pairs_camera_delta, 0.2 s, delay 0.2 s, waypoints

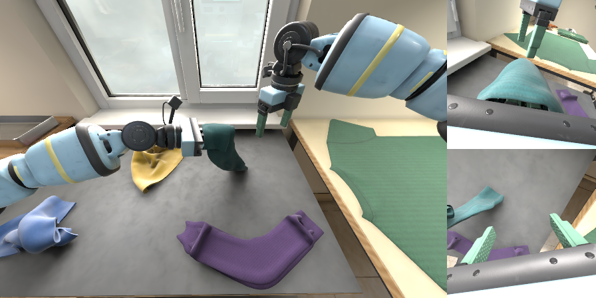R 147 -65 448, -1 73 68, 85 -36 39, 91. L 3 -39 422, 94 -4 33, 28 65 -71, 4. Base. Head 0 43. Camera 609, 0 -73 -68

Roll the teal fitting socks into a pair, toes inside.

R: position x=+1 y=+0 z=-4 rotation rx=+0.0 ry=-11.3 rz=-10.6 | L: position x=-2 y=-3 z=-5 rotation rx=+0.1 ry=+1.3 rz=-0.9 grip=+1 | base forward=-1 left=+0 turn_left=+0.0
